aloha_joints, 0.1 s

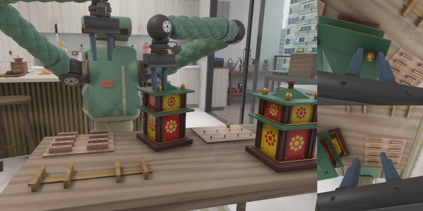R joints 133 32 -113 100 -55 87 46, 721 -83 1108, 0 0 -100, 24 -97 0, 40. L joints 121 39 -106 109 113 -86 -100, 701 115 1000, 0 0 -100, 24 -97 0, 26. Torso joints 460. Camera 1490 -108 1115, -94 26 -22, 27 96 1
[2.107, 0.683, -1.852, 1.907, 1.970, -1.508, -1.744, 0.24, 2.315, 0.557, -1.967, 1.743, -0.965, 1.514, 0.800, 0.36, 0.460]

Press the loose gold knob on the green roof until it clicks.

[2.109, 0.681, -1.849, 1.903, 1.973, -1.512, -1.745, 0.29, 2.315, 0.557, -1.967, 1.743, -0.965, 1.514, 0.800, 0.36, 0.460]
